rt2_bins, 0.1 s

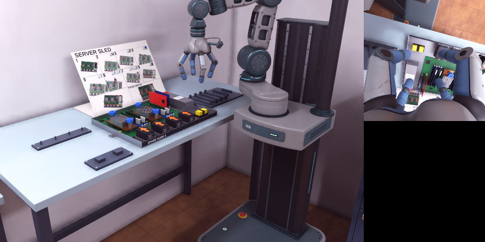R 177 -276 191, 0 0 -100, 85 -52 0, 88, tips 0 -53 157, 55 0 157, 0 54 157, -54 0 157. Base. Camera 1237 655 584, -66 -64 -39, -69 72 0

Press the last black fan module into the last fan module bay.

1 128 128 128 128 128 128 115 128 128 128 128 128 128 128 128 128 128 128 128 128 128 128
